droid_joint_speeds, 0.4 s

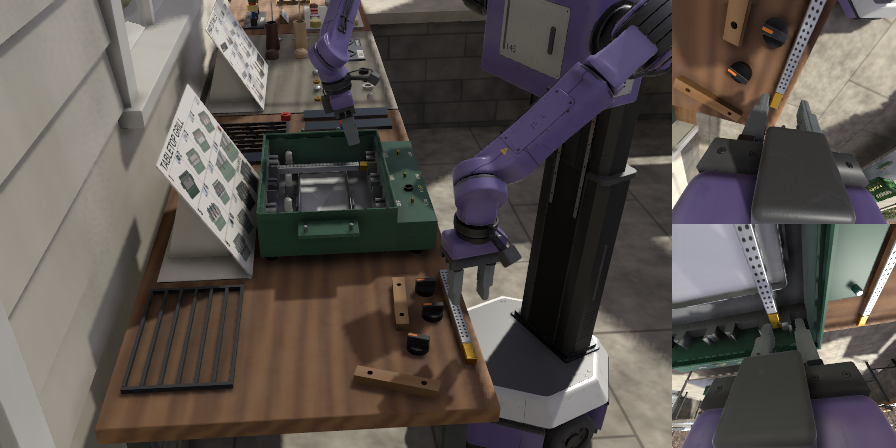R joints 126 32 28 102 -28 -65 72, 454 -215 135, -23 10 -97, -39 -92 0, 32. L joints 122 38 17 83 -33 -57 -74, 544 386 107, -1 -1 -100, -98 20 1, 42. Torso joints 809. Base. Camera 1126 1092 814, -36 -76 -53, -90 44 -2

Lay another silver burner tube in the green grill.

[1.03, 0.51, -0.75, 0.66, -0.64, 0.09, 0.06, 0.66, -0.18, 0.06, 0.12, -0.23, 0.02, -0.07, -0.37, 0.56, -0.001, 0.000, 0.000, 0.000]
